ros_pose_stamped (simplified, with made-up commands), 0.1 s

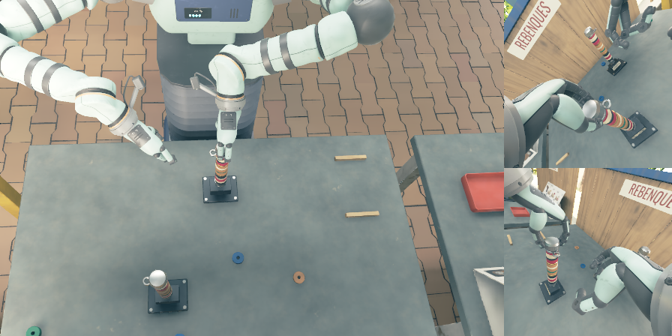R 435 -122 273, -23 41 -88, 88 48 0, 28, tips 13 11 90, 13 67 92, 5 37 63. L 432 6 260, 0 0 -100, -100 2 0, 31, tips 13 -18 104, 20 -62 105, 5 -62 105. Base. Camera 899 -54 1142, -42 13 -90, 9 99 10
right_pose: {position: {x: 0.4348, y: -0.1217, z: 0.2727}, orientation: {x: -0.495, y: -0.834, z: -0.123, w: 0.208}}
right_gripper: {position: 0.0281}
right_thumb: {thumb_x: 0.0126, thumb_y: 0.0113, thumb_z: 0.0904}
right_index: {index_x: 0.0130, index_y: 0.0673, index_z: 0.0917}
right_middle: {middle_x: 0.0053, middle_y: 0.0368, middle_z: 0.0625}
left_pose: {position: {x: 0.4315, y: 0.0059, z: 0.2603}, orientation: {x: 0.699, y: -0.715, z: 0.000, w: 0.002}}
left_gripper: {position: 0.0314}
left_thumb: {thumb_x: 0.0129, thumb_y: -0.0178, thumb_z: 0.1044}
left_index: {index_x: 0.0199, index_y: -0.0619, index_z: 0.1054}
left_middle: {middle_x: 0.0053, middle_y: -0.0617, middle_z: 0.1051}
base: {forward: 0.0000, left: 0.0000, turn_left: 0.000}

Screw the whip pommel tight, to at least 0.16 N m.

right_pose: {position: {x: 0.4348, y: -0.1222, z: 0.2726}, orientation: {x: -0.495, y: -0.834, z: -0.123, w: 0.208}}
right_gripper: {position: 0.0289}
right_thumb: {thumb_x: 0.0125, thumb_y: 0.0111, thumb_z: 0.0903}
right_index: {index_x: 0.0131, index_y: 0.0670, index_z: 0.0917}
right_middle: {middle_x: 0.0053, middle_y: 0.0371, middle_z: 0.0623}
left_pose: {position: {x: 0.4319, y: 0.0054, z: 0.2603}, orientation: {x: 0.688, y: -0.725, z: 0.000, w: 0.001}}
left_gripper: {position: 0.0157}
left_thumb: {thumb_x: 0.0139, thumb_y: -0.0303, thumb_z: 0.1019}
left_index: {index_x: 0.0194, index_y: -0.0555, index_z: 0.1044}
left_middle: {middle_x: 0.0053, middle_y: -0.0559, middle_z: 0.1031}
base: {forward: 0.0001, left: -0.0001, turn_left: 0.000}
